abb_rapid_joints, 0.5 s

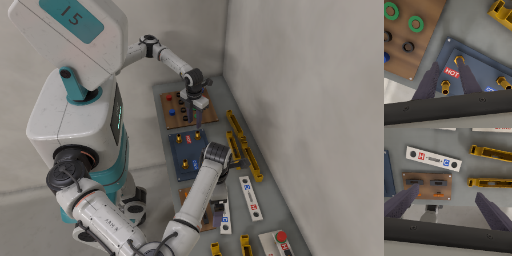R joints 91 51 -87 111 -88 93 -119, 427 -217 167, 0 0 -100, 0 -100 0, 128. L joints 73 55 -82 113 -101 89 -81, 414 243 80, 0 0 -100, 66 -75 0, 41. Torso joints 387. Base. Camera 325 -643 991, 6 68 -73, 99 -10 -2
T_ROB_R: MoveAbsJ [90.9,50.7,-86.6,111.1,-87.9,93.5,-119.4], vmax, fine, tool0;
T_ROB_R: g_MoveTo 128.0;
T_ROB_L: MoveAbsJ [73.3,55.3,-81.6,113.4,-101.0,88.7,-81.2], vmax, fine, tool0;
T_ROB_L: g_MoveTo 41.3;
Set_torso [387.3];
Set_base [0.0,0.0,0.0];

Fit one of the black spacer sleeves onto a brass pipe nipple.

T_ROB_L: MoveAbsJ [69.1,72.7,-80.6,116.5,-100.2,83.1,-88.3], vmax, fine, tool0;
